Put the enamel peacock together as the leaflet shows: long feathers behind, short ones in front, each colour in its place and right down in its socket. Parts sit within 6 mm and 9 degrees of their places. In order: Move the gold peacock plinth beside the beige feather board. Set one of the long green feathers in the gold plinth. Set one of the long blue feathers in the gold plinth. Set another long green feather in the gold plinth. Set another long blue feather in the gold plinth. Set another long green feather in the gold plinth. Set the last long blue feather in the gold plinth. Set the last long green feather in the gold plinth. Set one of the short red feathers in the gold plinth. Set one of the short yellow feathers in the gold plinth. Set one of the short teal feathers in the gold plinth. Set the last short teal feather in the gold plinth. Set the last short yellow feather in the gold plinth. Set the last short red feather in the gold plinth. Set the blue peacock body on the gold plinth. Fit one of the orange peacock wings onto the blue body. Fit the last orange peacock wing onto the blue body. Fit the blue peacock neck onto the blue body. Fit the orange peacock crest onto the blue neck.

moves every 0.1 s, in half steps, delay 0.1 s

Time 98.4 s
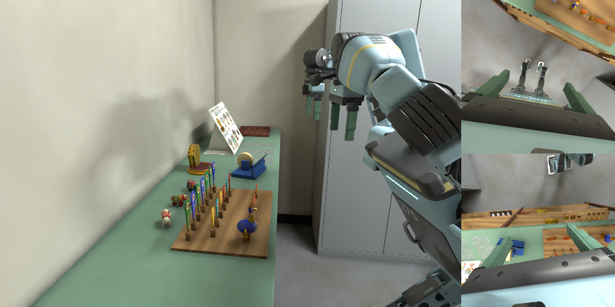C516 R579552548500600500499500400110e648519574 L573546451500600500501500600110e584523382

hold
R500496500e496502506 L500496500e492504502
R502484500e491502516 L502484500e480508509
R502470500e487494518 L502472500e480500511
R500460500e488482514 L502460500500500502500e494478508
R502450500500500502500e490472508 L502448500e506460508
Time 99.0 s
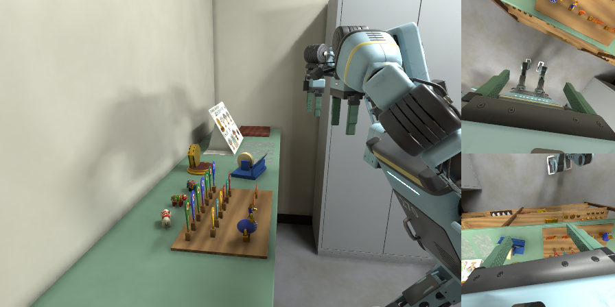C516 R579547548500600500499500400110e646519576 L573541451500600500501500600110e581524383

R502450500e494468506 L502448500e510454506
R502456500e496464504 L502456500e508456502
R500458500e496462502 L500458500e508458500
R500456500e498460502 L500456500e510456502
R502460500e500460502 L502460500e508458502
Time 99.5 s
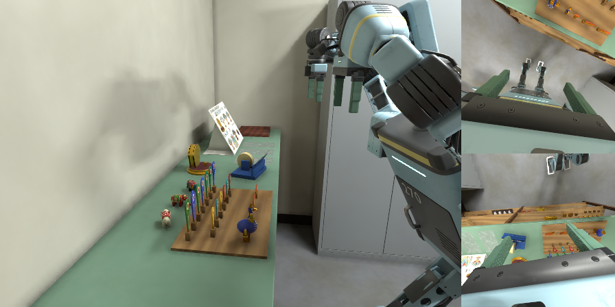C516 R580533548499600500499500400110e644510578 L574528451499600500501500600110e584512385

R502460500e502460502 L502462500e506460500
R500460500e502458502 L500460500e508458500
R500458500e502456500 L498458500e510456502
R498460500e502456500 L498460500e510458502
R498464500e500456500 L498464500e508462502
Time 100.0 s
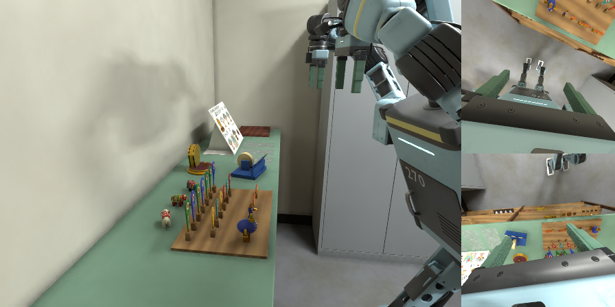C516 R580522548499600500499500400110e644498578 L574516451499600500501500600110e586500385

R496474498e502458502 L496474500e506466498
R494492500500500498500e496474502 L494492500500500498500e502482498
R494502500e494492502 L494502500
hold
hold
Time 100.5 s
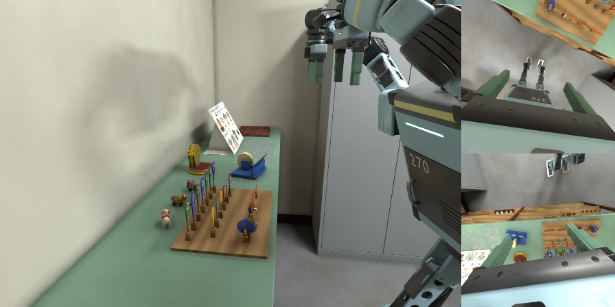C516 R579518548501600500499500400110e644490578 L573513451500600500501500600110e587494384

hold
hold
L499498480e507494478
L499500456e517486455
L500498432e530482431
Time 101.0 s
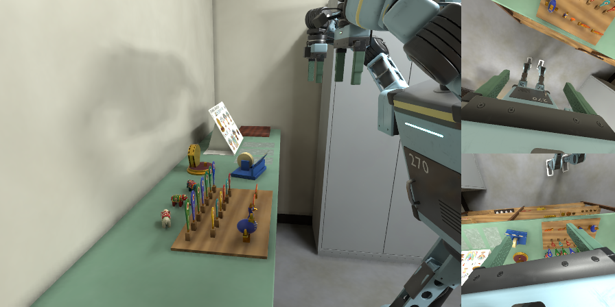C516 R579518548500600500499500400110e644490578 L573512448500600500500500600110e588493383

L501498418e527492421
L502496430e516502437
R500500500 L500498452e509506460
L497502476
hold
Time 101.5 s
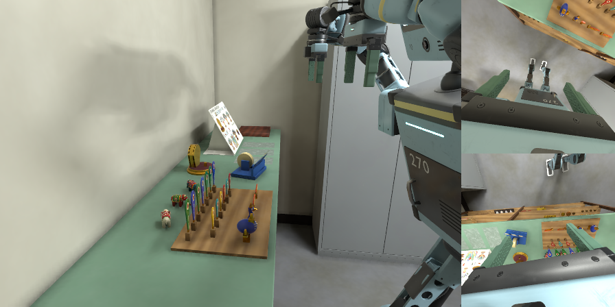C516 R579518547500600500499500400110e644490578 L573512431500600500501500600110e593492366

hold
hold
L502498500
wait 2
L500498500
hold
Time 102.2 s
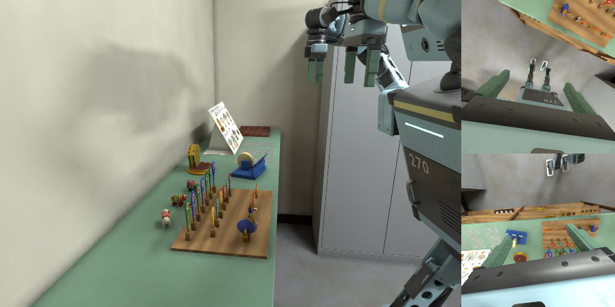C516 R579518548500600500499500400110e644490578 L573512431500600500501500600110e593492365

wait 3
R500500498498500500500
R498500496496500500500
R496502492494500502500e504498500
R494504488492500504500e508498498
R494504486488502504500e508498500
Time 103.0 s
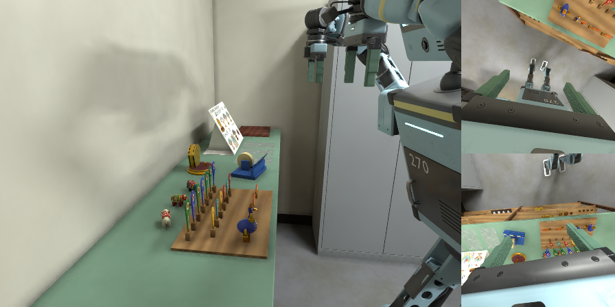C516 R578518546499600496499496400110e644490578 L573512431500600500501500600110e593492365

R491504482486502504500e508500500
R489502480484502507500e510498500
R487502478480504509500e512500502
R485498474478506509500e514498502
R483500473476506509500e514498500
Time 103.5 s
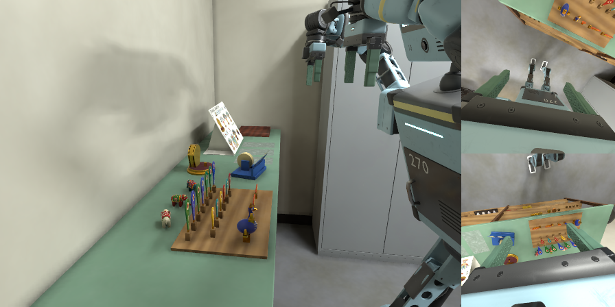C516 R575519541493598481497481402110e647489578 L573512431500600500501500600110e593492365

R479496473472508511500e516498501 L500500500
R475492473470510513500e518500501
R473486473468512515500e520500501
R471484475466516515500e522502501
R467474481465518517500e524500501
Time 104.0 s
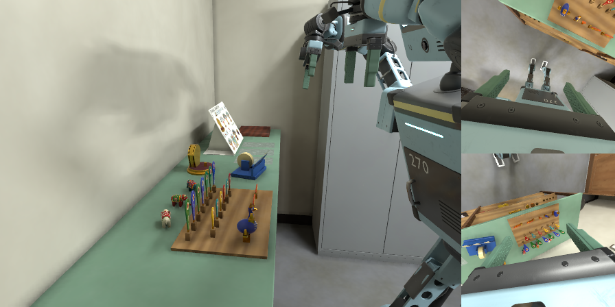C516 R569517533479588457492454411110e651489578 L573512431500600500501500600110e593492365

R464470487463522517500e524500501
R460466493461526519500e526502501
R456462503459528519500e528502501
R455456517459532519500e528504501
R453450534459538521500e530504503
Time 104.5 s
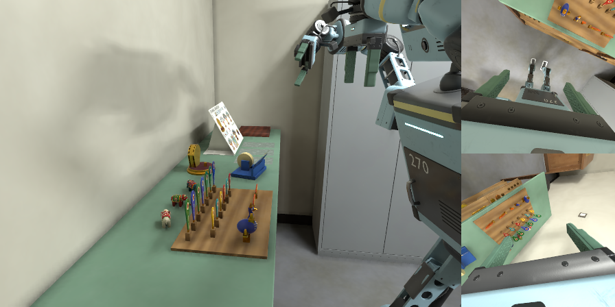C516 R558508531453562437484424437110e657489578 L573512431500600500501500600110e593492365

R452450548459542521500e530506503
R454450566457546521500e532506501
R457454585457550519500e532508501
R463456605457554517500e534508501
R472464625457558517500e534510501
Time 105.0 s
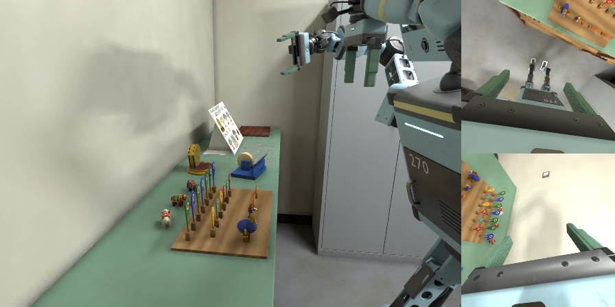C516 R545495549419525447483403481110e666491579 L573512431500600500501500600110e593492365

R485478643456562515500e536512501
R499492656456564511500e536512501
R517508668456568509500e536512501
R534526675458570505500
R554546674458570501500
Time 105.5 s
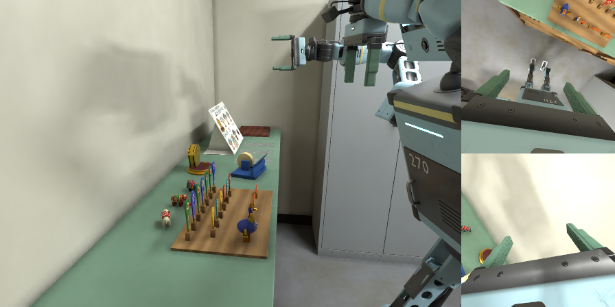C516 R545493591400502499497404529110e675494579 L573512431500600500501500600110e593492365

R572558670458572499500e534518501
R585564657460570497500e532518501
R595562639462568497500e528520501
R602550619466566499500e526522501
R603538601472562501500e524522503
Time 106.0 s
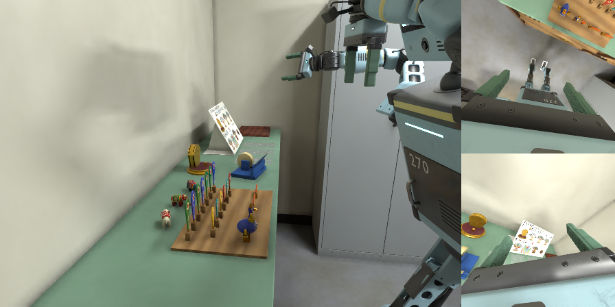C516 R566509633420515558526421556110e684499580 L573512431500600500501500600110e593492365

R603526585476558505500e522522505
R606522573476558505500e518524507
R606522561474556507500e516526507
R604530553472554511500e512530510
R602544547465554517500e509538516
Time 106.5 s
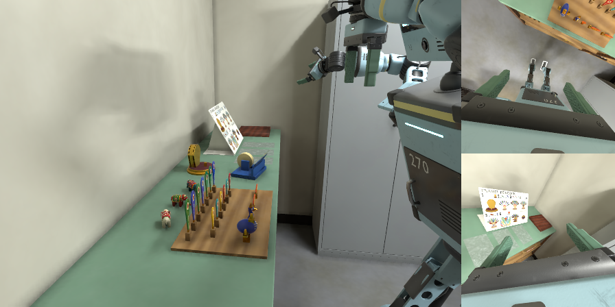C516 R595516654458531586559437551110e691506581 L573512431500600500501500600110e593492365

R593564543457556525500e501548524
R577584536449560536500e491560532
R551598524443558542500e479566537
R524598511445554542500e469564537
R508594500449552538500e463560533
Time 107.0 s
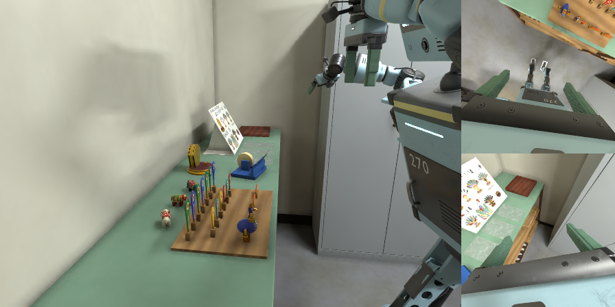C516 R615538663489563577594481529110e690521588 L573512431500600500501500600110e593492365

R496586488451548532500e459554529
R487576478453544528500e457548525
R481564473457540521500e457540521
R477554467458536515500e453534520
R473540465462534513500e454528515
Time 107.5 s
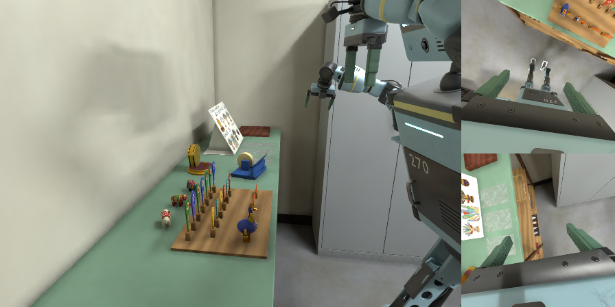C516 R613559658496589545599511488110e680535596 L573512431500600500501500600110e593492365

R473532463466530509500e454522513
R475524463468526505500e460516509
R475516465472524505500e464516507
R477512467476522503500e464512507
R479506471478518501500e466508505
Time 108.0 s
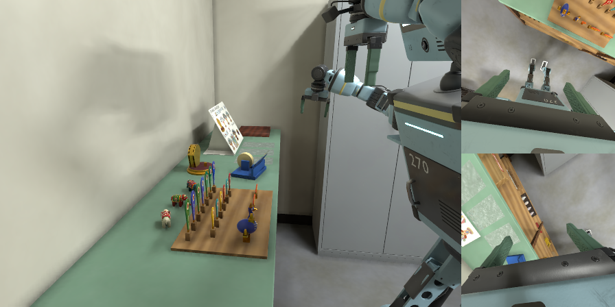C516 R606566648497598518590510459110e668541599 L573512431500600500501500600110e593492365

R481502473482514499500e468504505
R485500476484512499500
R487500480486510498500
R489500484490508500500
R494498490494506500500
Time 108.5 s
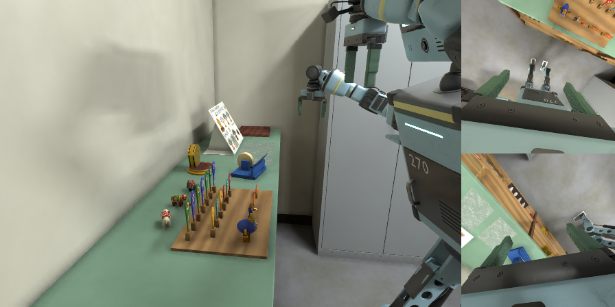C516 R601566642500600502585502447110e661542600 L573512431500600500501500600110e593492366

R496498494
R498498496498500500500
hold
R500500500
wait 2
B503499502
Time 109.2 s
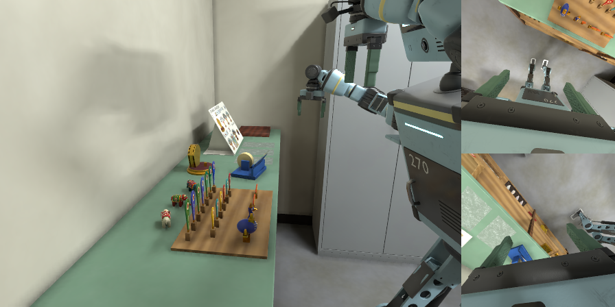C516 R601566640500600500584500445110e660542600 L573512431500600500501500600110e593492366

B510497508
B521493516
R492504500500500498500 B532490523
B542487530
B550484537
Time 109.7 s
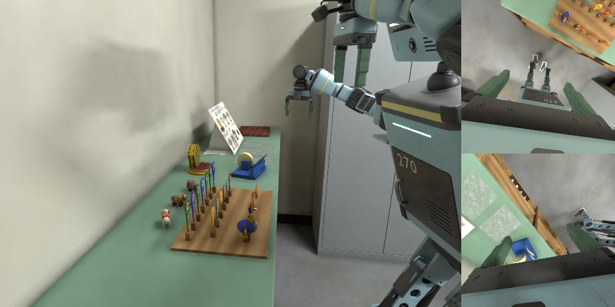C516 R580566640500600500586500450110e645542602 L564512429500600500495500600110e589492365

R496500500 B556483542
B559482543
B562482545
B562482546
B560482544
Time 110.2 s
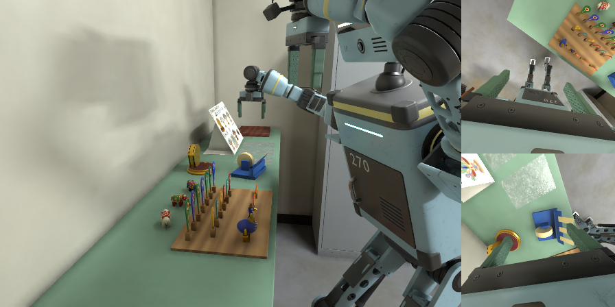C516 R518566632500600500593500464110e591542606 L537512422500600500479500598110e573492363

B554484540
B548486536
B540487531
B531490523
B521493516
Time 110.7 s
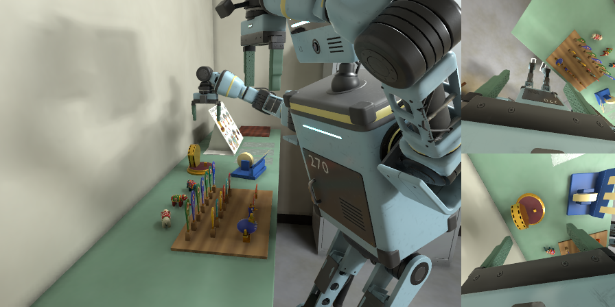C516 R467566617500600500598500478110e540542601 L515512412500600500465500594110e558492358

B510497508
hold
hold
hold
hold
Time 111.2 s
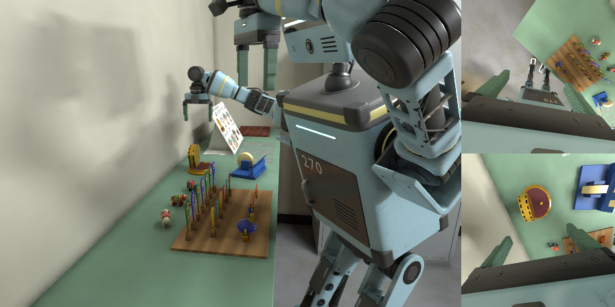C516 R461566615500600500598500480110e530542599 L513512410500600500463500593110e556492357

hold
hold
hold
hold
hold
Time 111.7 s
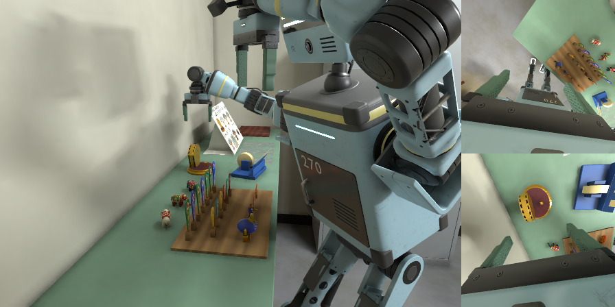C516 R460566615500600500598500480110e530542599 L512512410500600500463500593110e555492357

R494516506500500500460
R488532514
R483552523
R477566527
R475570531500502500500
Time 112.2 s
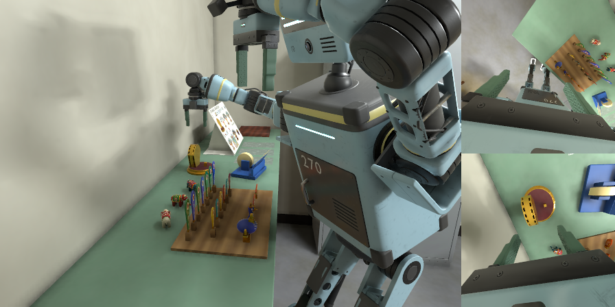C516 R457575618500600500598500480070e529542599 L512512410500600500463500593110e555492357

R475566529
R481552523
R488534514
R494516508
hold
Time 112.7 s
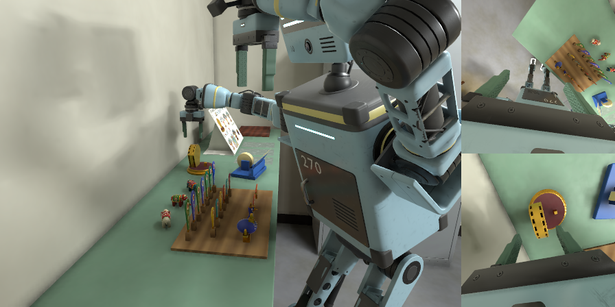C516 R452589624501600500598499479070e524543597 L512512410500600500463500593110e555492357

hold
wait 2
R502516498
R504532494500498500500
R506544494500496500500
R506550496500496502500
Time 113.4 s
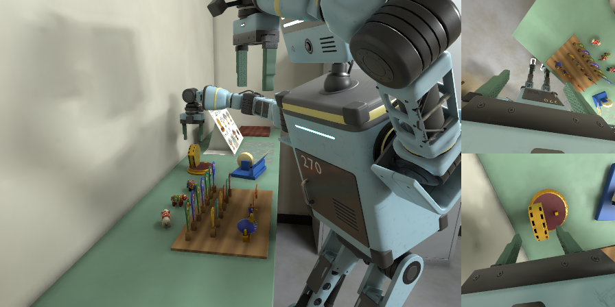C516 R452593624500600500598500480070e525544597 L512512410500600500463500593110e555492357

R502550498
R500548498500500500500
R500542500
R498532500
R500518500
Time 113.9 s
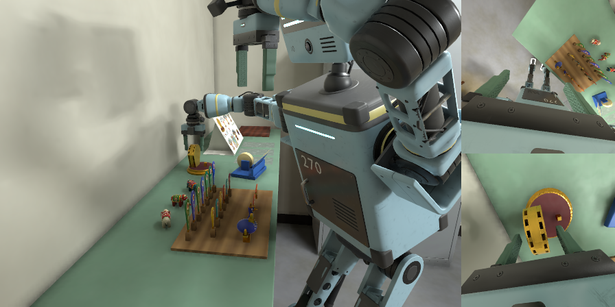C516 R453606623500600500598500482070e526544598 L512512410500600500463500593110e555492357

R500506500
hold
R500500500500500500460
R500500500500500500460
R500500500500500500460
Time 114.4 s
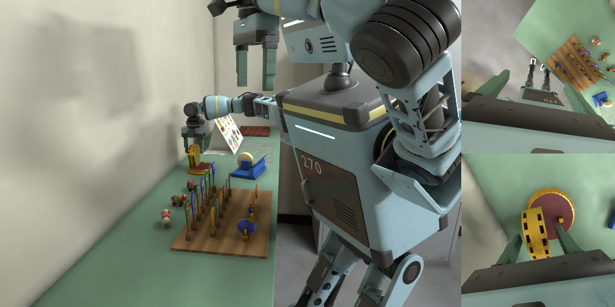C516 R453608623500600500598500482062e526544598 L512512410500600500463500593110e555492357

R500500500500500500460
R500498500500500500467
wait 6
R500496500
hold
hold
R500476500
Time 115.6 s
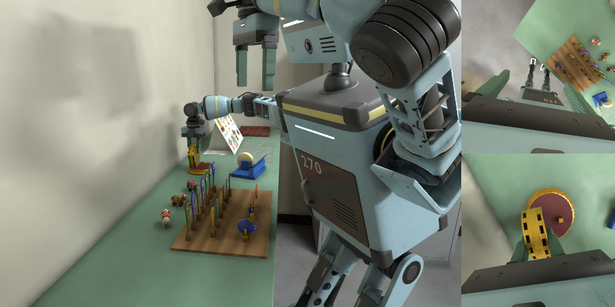C516 R453608623500600500598500482033e526544598 L512512410500600500463500593110e555492357

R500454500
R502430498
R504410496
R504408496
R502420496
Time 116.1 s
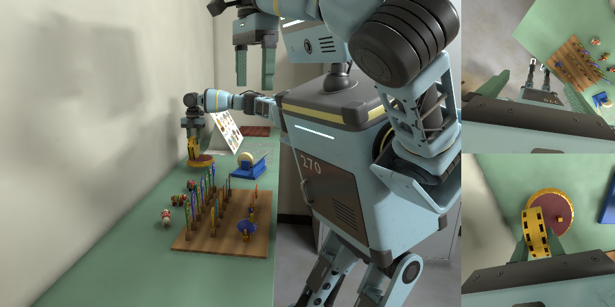C516 R453594623500600500598500482036e527543598 L512512410500600500463500593110e555492357

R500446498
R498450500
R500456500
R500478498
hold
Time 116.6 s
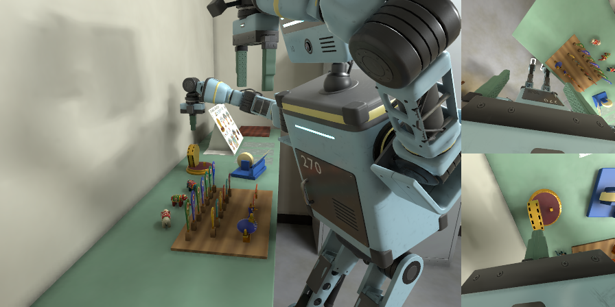C516 R453578623500600500598500481000e524542597 L512512410500600500463500593110e555492357

R500502500
hold
R500504500500500500540
R498516500500500500540
R498530502500500500540
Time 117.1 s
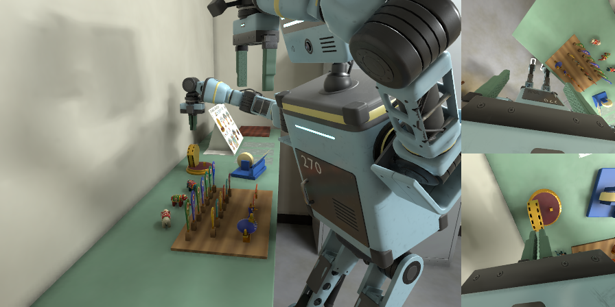C516 R453579623500600500598500481014e524542597 L512512410500600500463500593110e555492357

R498536502500500500540
R496536502500498500535
R496534502
R496534502
R498536502
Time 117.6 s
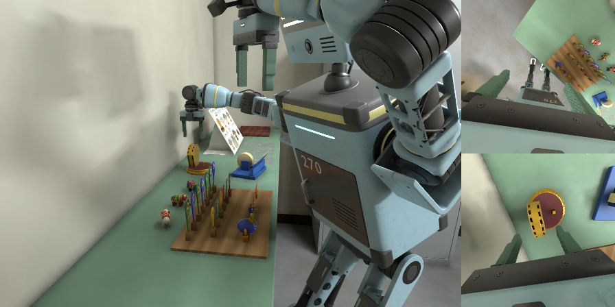C516 R452589623500600500598500482070e525543597 L512512410500600500463500593110e555492357

R498540502
R500550502
R500558500
R500560500
R500558500
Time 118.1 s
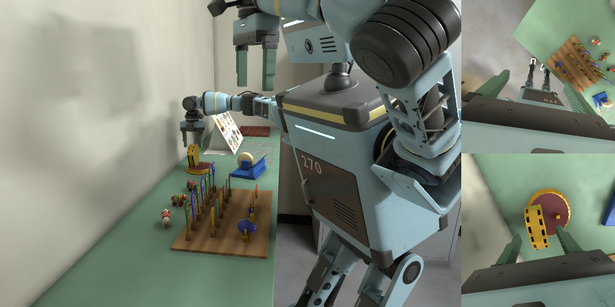C516 R452603624500600500598500482070e525544597 L512512410500600500463500593110e555492357

R498550500
R500540500
R500520500
hold
hold
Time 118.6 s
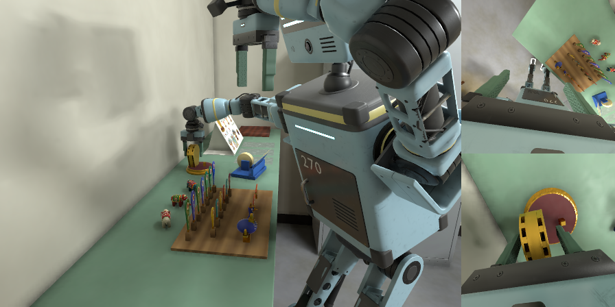C516 R452613624500600500598499482070e524545597 L512512410500600500463500593110e555492357

R500498500500500502460
R500498500500500502460
R500500500500500500460
R500500500500500500460
R500500500500500500466
hold
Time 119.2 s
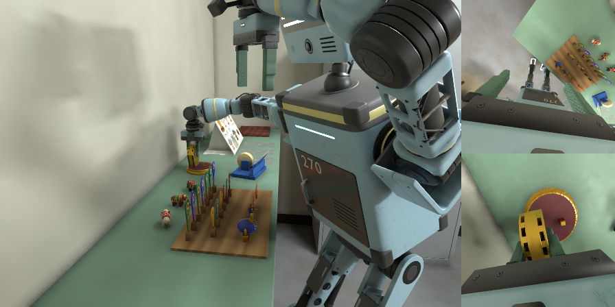C516 R452613624500600499598500482033e524545597 L512512410500600500463500593110e555492357

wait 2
R498490500
R498480500
R500470500
R502462500
R504460498
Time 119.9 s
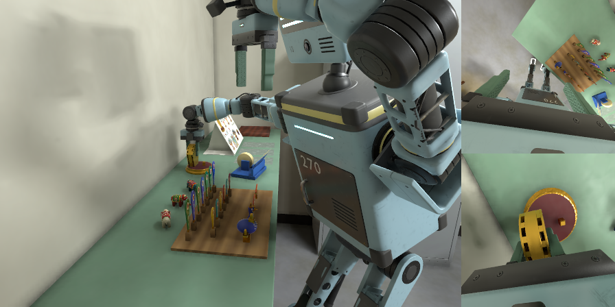C516 R451612624499600500598501483033e525545597 L512512411500600500463500593110e555492357

R504454496
R504464498
hold
hold
R502488496
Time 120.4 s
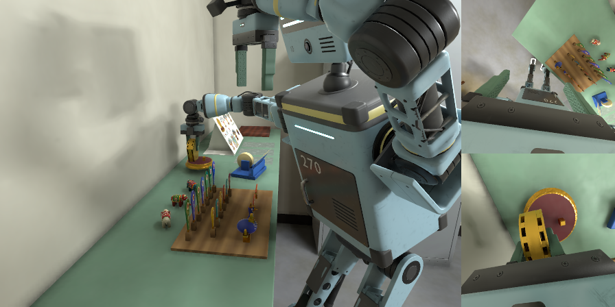C516 R452606624499600500598501482033e526544598 L512512411500600500463500593110e555492357

R502486496500500496500
hold
R502478498
R504460498
R504442498
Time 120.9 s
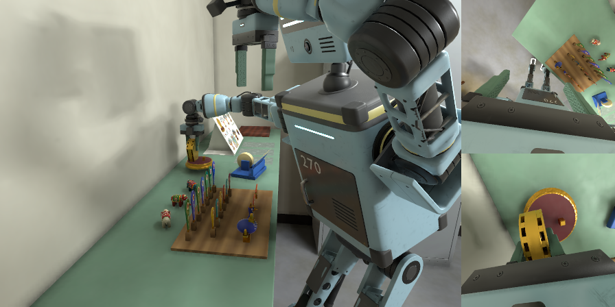C516 R452605624500600500598500482033e525544597 L512512411500600500463500593110e555492357

R504430496
R502426496
R502426496
R502426496
R504426496
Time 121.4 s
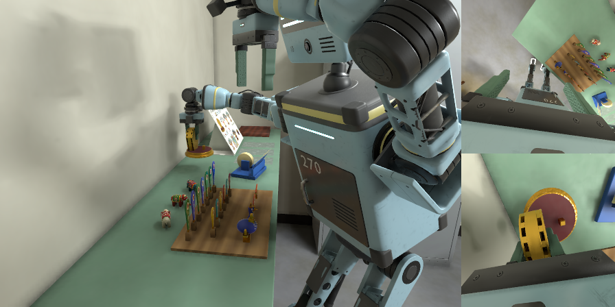C516 R452589624500600500598500482033e524543597 L512512410500600500463500593110e555492357

R504426496
R502426496
R502434494498500498500
R502444494
R502460494
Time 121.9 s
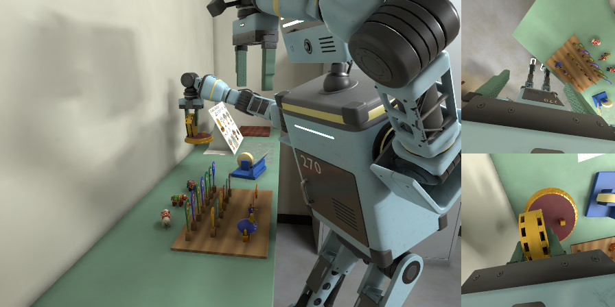C516 R452572624501600500598499482033e519542595 L512512411500600500463500593110e555492357

R502476494
hold
hold
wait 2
R506488494
R508488492
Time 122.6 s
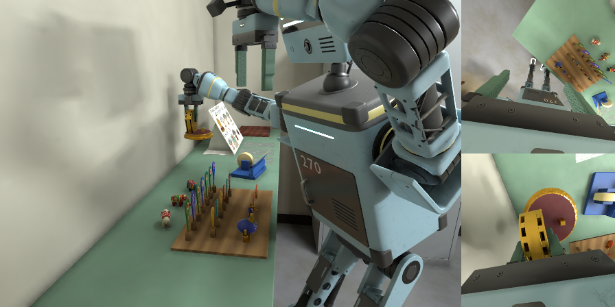C516 R451568624500600500598500482033e517542593 L512512411500600500463500593110e555492357

R508488492
hold
hold
R504488496
B500502500
B500504499
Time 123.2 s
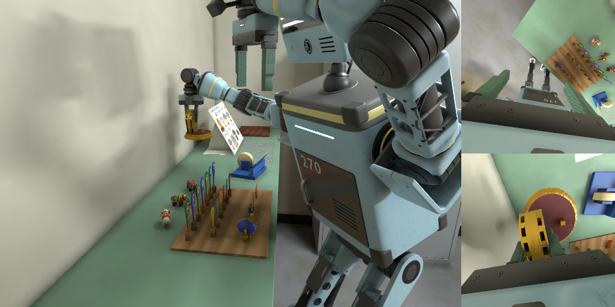C516 R452568624500600500598500482033e518542594 L512512411500600500463500593110e555492357

B501508498
B502511497
B502515496
B502518495
B502520495
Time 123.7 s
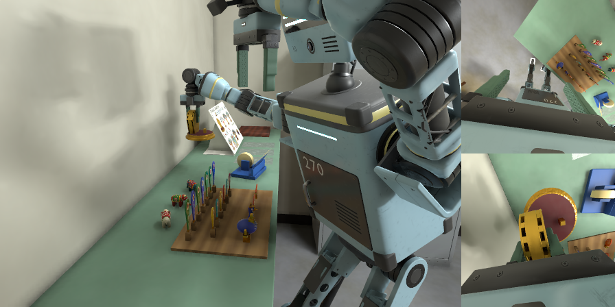C516 R454568620500600500598500481033e520542590 L512512407500600500464500593110e556492352

B503523494
B503526494
B503528493
B503531492
B504533491
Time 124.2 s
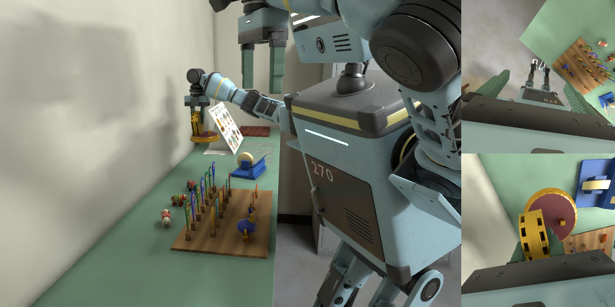C516 R461568610500600500598500479033e526542579 L514512395500600500466500594110e556492340

B504534492
B504535492
B505536491
B505537490
B505539490
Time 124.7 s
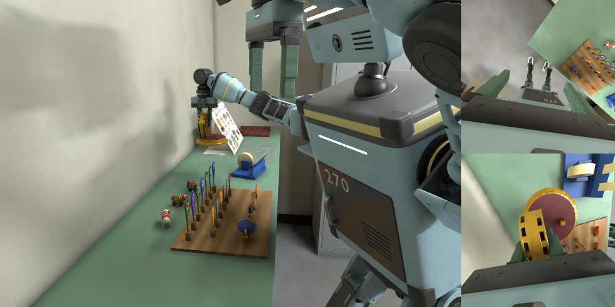C516 R471568596500600500597500476033e535542562 L517512379500600500469500595110e557492323

B505539490
B504538490
B504538490
B504537491
B505536491
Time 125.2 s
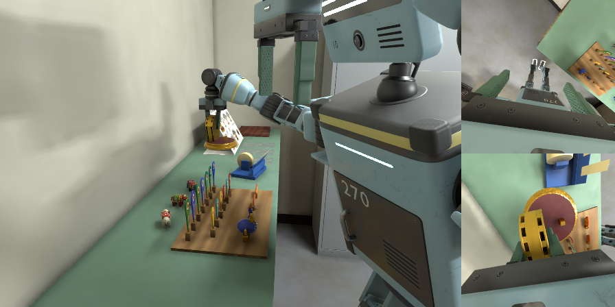C516 R481568579500600500596500472033e544542543 L519512361500600500473500596110e556492303

B505535491
B504534491
B503532492
B503530493
B504528493
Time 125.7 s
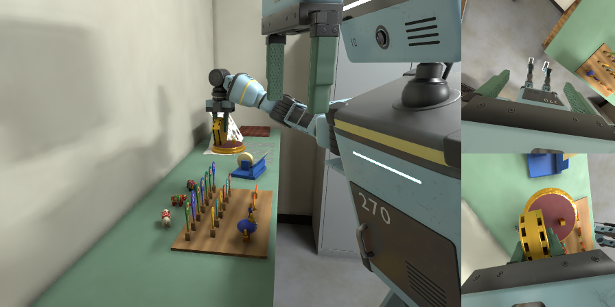C516 R489568564500600500595500469033e551542526 L520512345500600500476500597110e555492286

B503525493
B503522494
B502519495
B502516496
B501513497
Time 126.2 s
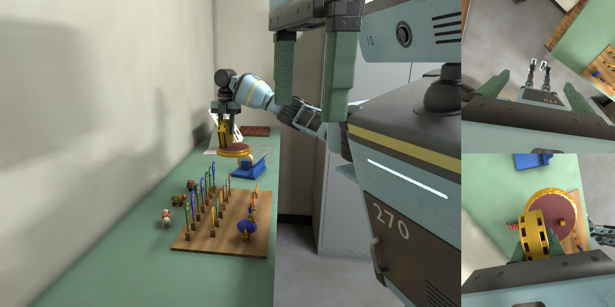C516 R495568553500600500594500466033e556542514 L520512333500600500479500598110e554492274

B501511498
B501507498
hold
hold
hold
